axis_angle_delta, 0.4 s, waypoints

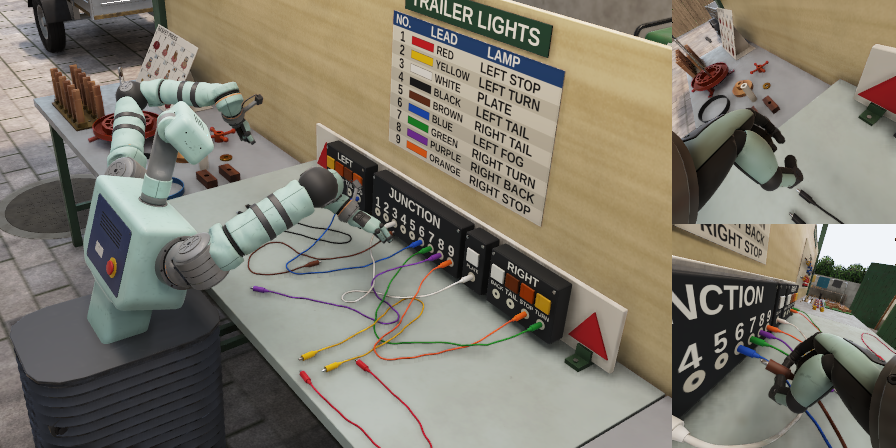R 669 -196 873, 57 -16 -81, -3 -98 17, 1, tips 15 29 90, 15 48 91, 6 38 52. L 540 313 992, 33 -30 -90, -16 -95 26, 12, tips 15 -22 90, 14 -57 91, 5 -37 62. Base. Camera -385 -1573 1918, 47 73 -50, 84 -54 0

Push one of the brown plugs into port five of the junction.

right position: 3.7 -0.5 -2.7; rotation: -0.27 -0.77 0.59 0.6; gripper: 0.0; thumb: 0.3 1.7 -1.0; index: 0.4 -1.6 -1.1; middle: 0.0 -0.1 0.1
left position: 0.0 0.1 0.0; rotation: -0.10 -0.93 0.37 0.6; gripper: 1.2; thumb: 0.0 0.0 0.0; index: 0.0 0.0 0.0; middle: 0.0 0.0 0.1
base: 0.0 0.0 0.0
